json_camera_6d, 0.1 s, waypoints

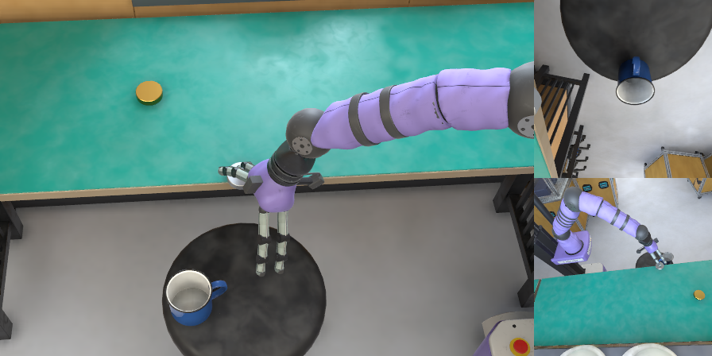R -34 77 1337, -40 58 71, 34 81 -47, 126, tips 18 -102 126, 18 102 129, -18 102 129, -18 -102 129. Camera 1966, 2 -53 -85
{"arm": {"position": [-0.034, 0.077, 1.337], "rotation": [0.851, -0.049, 0.522, 0.337, 0.814, -0.473], "gripper": 0.126, "thumb": [0.018, -0.102, 0.126], "index": [0.018, 0.102, 0.129], "middle": [-0.018, 0.102, 0.129], "ring": [-0.018, -0.102, 0.129]}}

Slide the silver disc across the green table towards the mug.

{"arm": {"position": [-0.033, 0.071, 1.321], "rotation": [0.858, -0.028, 0.513, 0.338, 0.783, -0.522], "gripper": 0.126, "thumb": [0.021, -0.099, 0.128], "index": [0.018, 0.102, 0.130], "middle": [-0.018, 0.102, 0.130], "ring": [-0.018, -0.102, 0.130]}}
